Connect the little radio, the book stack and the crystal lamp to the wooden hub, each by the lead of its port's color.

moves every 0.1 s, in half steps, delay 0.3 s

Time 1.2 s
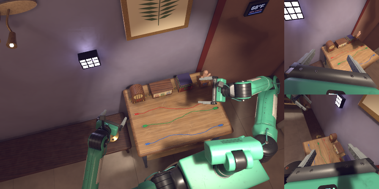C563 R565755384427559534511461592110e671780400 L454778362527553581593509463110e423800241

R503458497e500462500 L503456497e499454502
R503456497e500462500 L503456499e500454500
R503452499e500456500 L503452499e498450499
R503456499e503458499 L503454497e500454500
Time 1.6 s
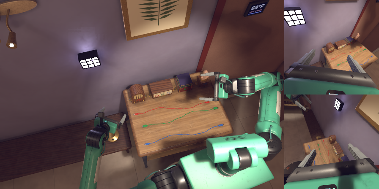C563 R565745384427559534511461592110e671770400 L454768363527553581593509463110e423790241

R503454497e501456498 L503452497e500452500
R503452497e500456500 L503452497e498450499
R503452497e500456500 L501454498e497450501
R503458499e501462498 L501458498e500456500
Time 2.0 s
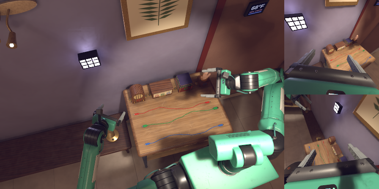C563 R565736384427559534511461592110e671761400 L454759363527552581593509463110e423781241

R503454499e500458500 L503454497e499452502
R503454497e500458500 L503452497e497452501
R503458497e500462500 L503456497e497456501
R503462497e501466498 L503462497e500460500
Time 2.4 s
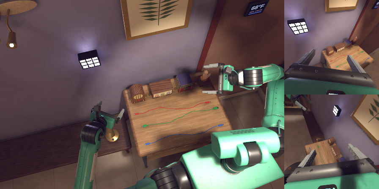C563 R565727384427559534511461592110e671752400 L454750363527552581593509463110e423772241

R503458499e501462498 L503458497e500456500
R503458497e503460499 L503458499e500454500
R503464497e503464497 L503462499e501458498
R503474497e503474497 L503474497e503470499
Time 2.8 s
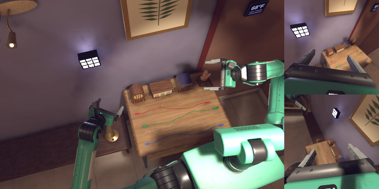C563 R565718384427559534511461592110e671743400 L454741363527553581593509463110e423763241

R503484497e503486499 L503482497e500482500
Le497490501
L501496498
hold
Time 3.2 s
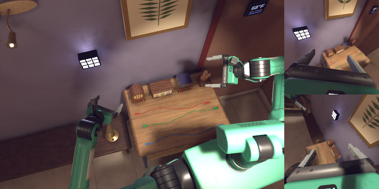C563 R565712384427559534511461592110e671735399 L454735363527552581592509463110e424756241

hold
hold
B500502502
B501509512
R501498498 B502521528
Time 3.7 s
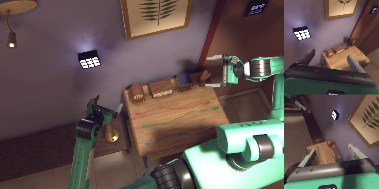C563 R565711384427559534511461592110e672735399 L454734363527552581593509463110e424755241

B502534545
B502544558
B502550566
B502552569
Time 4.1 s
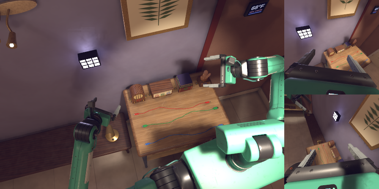C563 R560711383425559531508462592110e663735402 L449734358524553581594509466110e421755234

B502550566
B502542557
B501532544
B501519527
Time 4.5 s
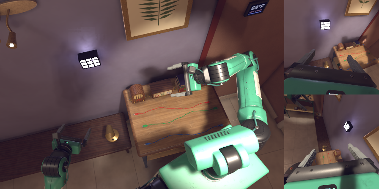C563 R517711370421559517491461592110e619735409 L413735326509552585598508484110e412756200

hold
hold
hold
hold
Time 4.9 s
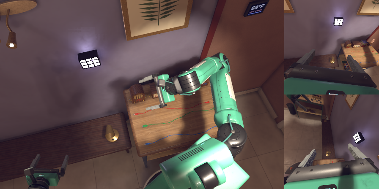C563 R492711356420559507479461590110e589735408 L395734298498552585600509497110e409755175

L495500491
hold
hold
hold
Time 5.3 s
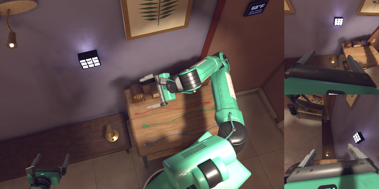C563 R494711359419559506479462590110e588735409 L397734300498553585600509497110e409755175

hold
hold
R502520505497498501500
R498546510493494501500
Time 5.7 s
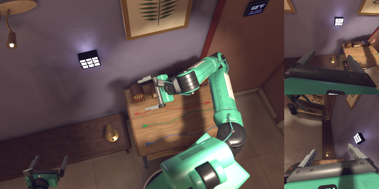C563 R492711357420559506479461590110e587735409 L395734298498552585600509497110e409755174

R496576518489484500500
R498594523487474501500
R499602526487466501500
R500598524487464499500
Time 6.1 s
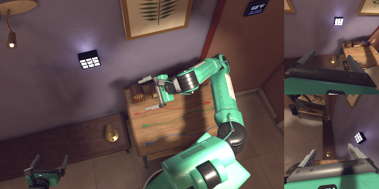C563 R492716359419559503477463590110e590740408 L395734299498552585600509497110e409755175

R497600525487466499500
R497604527488472497500
R495608531488482497500
R494606532488492497500
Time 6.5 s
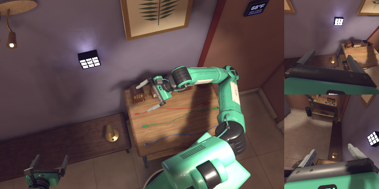C563 R491737364422559481457472586110e606757400 L396734299498553585600509497110e409755174

R495606535488504497500
R496606538491512496500
R494608539493520497500
R491608540493526497500
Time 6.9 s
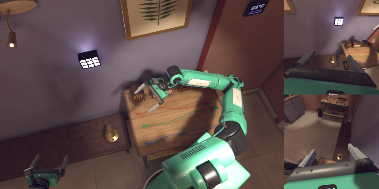C563 R489759371427558464445480581110e614768393 L395734299498553585600509497110e409755174

R491608540492530499500
R492606542492530499500
R495606541492528499500
R495606541494526499460
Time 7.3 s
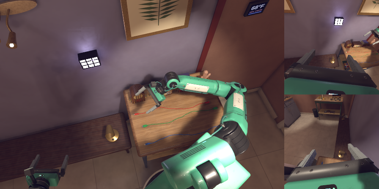C563 R488780378425558468453486587110e620775386 L396734299498552585600509497110e409755174

R493608541494522499460
R493608541496518500460
R493608541496514500466
R495608541496512500500
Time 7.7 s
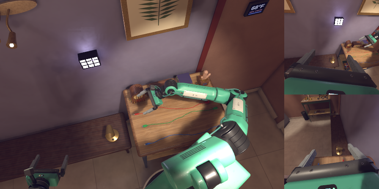C563 R486806387420557482473493596100e622783379 L396734299498553585600509497110e409755174

R494608539496510500500
R492608538497508501500
R490608533
R486610527498504499500
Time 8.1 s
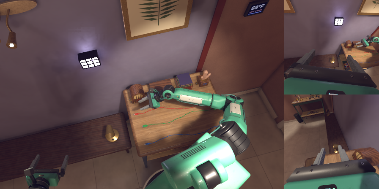C563 R484829396418556488483497599044e618790374 L395734299498553585600509497110e409755174

R479608521
R477604516
R478586510
R483562503
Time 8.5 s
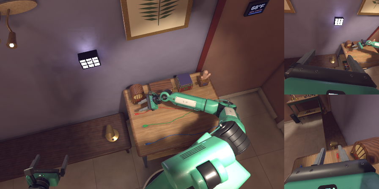C563 R482849402418556489487499599044e609799369 L396734299498553585600509497110e409755174

R491534500
R498516499
R502506501
hold
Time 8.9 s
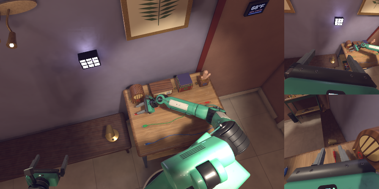C563 R477870404418556489487500599044e596805364 L395734299498553585600509497110e409755174

R502498501499500502500
hold
hold
hold
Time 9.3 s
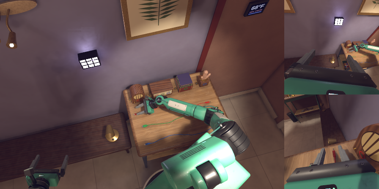C563 R476873404418557490487500599044e594806363 L396734299498552585600509497110e409755174

hold
hold
R503498497
hold
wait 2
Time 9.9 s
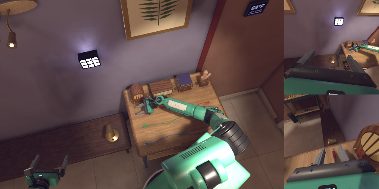C563 R476873404418556489487500599044e594806363 L395734299498552585600509497110e409755174

R500512500500500500483
R496530500
R490552502500498500500
R489562504
R490552502500498500500
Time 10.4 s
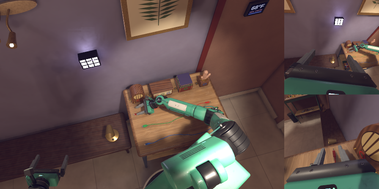C563 R476874404418556489487500599044e593806363 L395734299498552585600509497110e409755174

R496534500
R502516501
R504508500
R504502502
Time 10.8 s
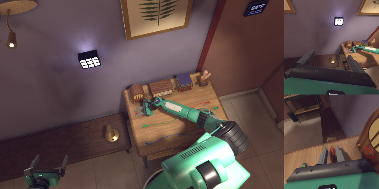C563 R474885404418556488486500599027e583809360 L395734299498553585600509497110e409755174

hold
hold
R503498499502500501473
hold
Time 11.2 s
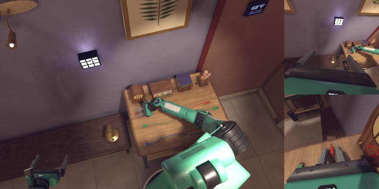C563 R473889404418556488485500599027e580809360 L396734299498552585600509497110e409755174

R503498499500500500500
hold
hold
hold
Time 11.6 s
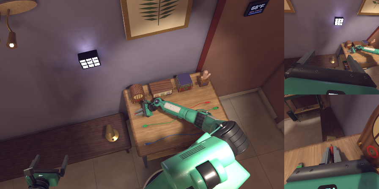C563 R473888404418556488485500599011e580809360 L395734299498552585600509497110e409755174

R503482499500502500500
R503466499500508500500
R504464502500520504500
R503470503500530509500
R502474505500536515500
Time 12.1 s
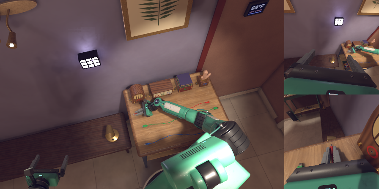C563 R473887404418556488486500599011e581809360 L395734299498552585600509497110e409755174

R501474507501536518500
R501476507502534521500
R501474507504532521500
R504474506506534520500
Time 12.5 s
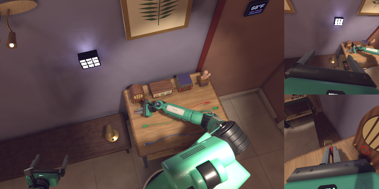C563 R473881405415552505505500600011e590811356 L396734299498552585600509497110e409755174

R506474507506534520500
R508474506507536519500
R510474507507536514500
R515478505505538509500
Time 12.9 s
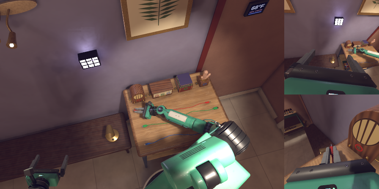C563 R473877407412541523526500597011e591816343 L395734299498552585600509497110e409755174

R518482504501540503500
R523490504497540497500
R524496504494538493500
R524506511489536491500
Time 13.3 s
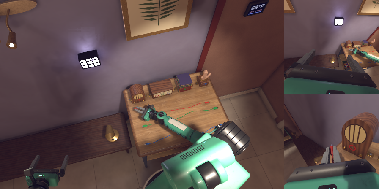C563 R474872408417529547549500587011e586821324 L395734299498552585600509497110e409755174

R518514513485534489500
R513516515483532488500
R509516515482532487500
R508516517482534487500e449502497
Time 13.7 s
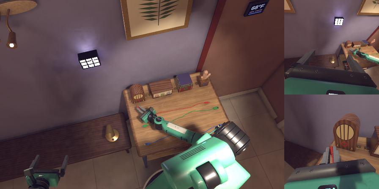C563 R479870409434533568572500570011e590821326 L395734299498552585600509497110e409755174

R510514517483534490500e440502488
R510514517485536493500e436500487
R510512517488536497500
R506512520492528499500
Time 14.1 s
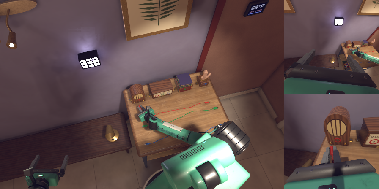C563 R481874413458548577588500548011e583821328 L395734299498552585600509497110e409755174

R503512519496518498500
R502508516
R502504510500504500500
R503502508
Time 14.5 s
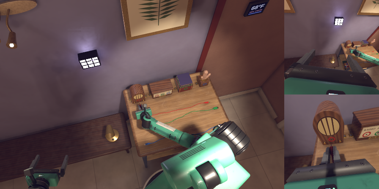C563 R482877417478556580597500526011e571821326 L395734299498552585600509497110e409755174

R501500503
hold
hold
hold
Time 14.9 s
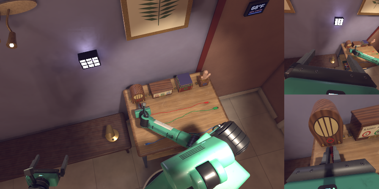C563 R482879419482556581598500522011e567820328 L395734299498552585600509497110e409755174

hold
R504500502
R502500505
R500500511
R499500513500498500500
R500500511
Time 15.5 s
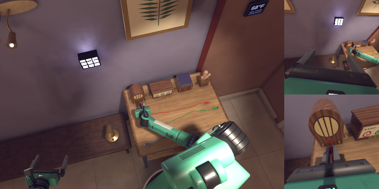C563 R482879420482556581598500522011e567820328 L395734299498552585600509497110e409755174

R500500511
R498498510
R500498511
R500498509
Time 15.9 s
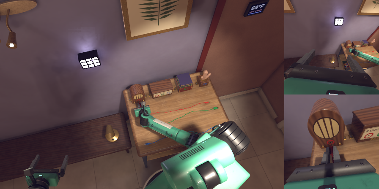C563 R481879422481556580597500523011e566819330 L395734299498552585600509497110e409755174

R500498511
R500498511
R501498512
R501498513
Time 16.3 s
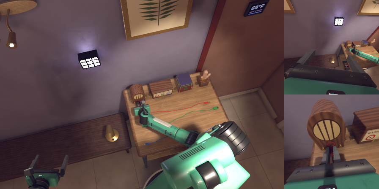C563 R480879424481556580597500523011e565819331 L395734299498552585600509497110e409755174

R500498515
R500498515502500501500
R499498517
R498498519
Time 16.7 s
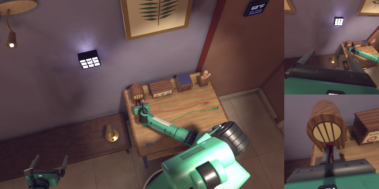C563 R480879426481557580597500523011e564818333 L395734299498552585600509497110e409755174

R500498520
R499496522
hold
hold
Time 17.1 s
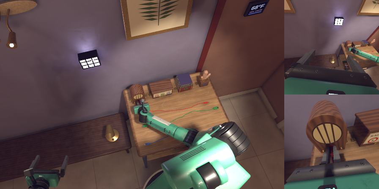C563 R480880427481557580597500523011e563817334 L396734298498552585600509497110e409755174

R501496512
R503496503
R504496500
R504496495
